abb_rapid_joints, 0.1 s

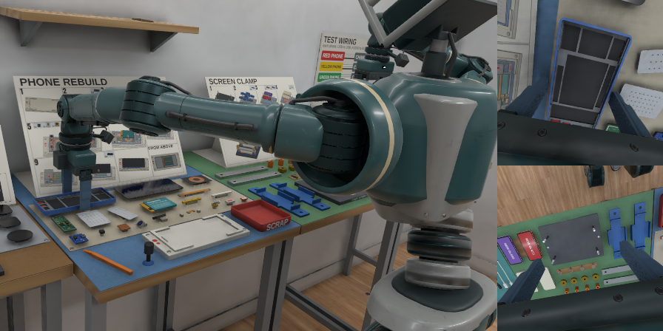R joints 126 68 -91 124 -60 108 -119, 312 -272 271, 0 0 -100, 0 100 0, 110. L joints 91 35 -113 41 -72 76 -87, 608 398 21, 1 0 -100, -100 0 -1, 89. Torso joints 367. Base. Camera -346 793 460, 68 -67 -31, -67 -73 11
T_ROB_R: MoveAbsJ [125.6,68.3,-91.2,124.2,-60.2,108.1,-119.4], vmax, fine, tool0;
T_ROB_R: g_MoveTo 110.0;
T_ROB_L: MoveAbsJ [91.0,35.4,-113.3,40.8,-72.0,75.7,-87.0], vmax, fine, tool0;
T_ROB_L: g_MoveTo 89.0;
Set_torso [366.9];
Set_base [0.0,0.0,0.0];

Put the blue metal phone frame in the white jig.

T_ROB_L: MoveAbsJ [90.7,35.0,-113.0,39.7,-71.6,76.2,-87.7], vmax, fine, tool0;
T_ROB_L: g_MoveTo 68.0;
Set_base [-0.1,0.2,0.0];
